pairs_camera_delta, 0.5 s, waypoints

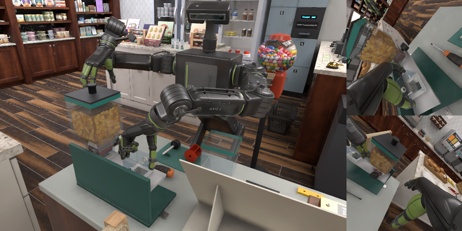R -269 -119 855, -2 90 43, -54 35 -77, 96, tips 15 -12 123, 21 106 124, 4 106 125, -13 107 122, -28 104 102. L -102 127 649, -14 97 21, 85 23 -48, 81, tips 15 1 125, 24 -95 126, 6 -95 126, -10 -41 64, -22 -40 58. Base. Camera 563, 2 -90 -43

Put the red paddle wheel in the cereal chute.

R: position x=+0 y=+0 z=+0 rotation rx=+0.1 ry=+0.0 rz=+0.1 | L: position x=+32 y=-56 z=+26 rotation rx=-2.1 ry=+2.1 rz=-4.6 grip=-1 thumb thumb_x=+0 thumb_y=+0 thumb_z=+0 index index_x=+0 index_y=+0 index_z=+0 middle middle_x=+0 middle_y=+1 middle_z=+0 ring ring_x=+0 ring_y=+1 ring_z=+2 little little_x=+0 little_y=+0 little_z=+0 | base forward=+0 left=+0 turn_left=+0.0
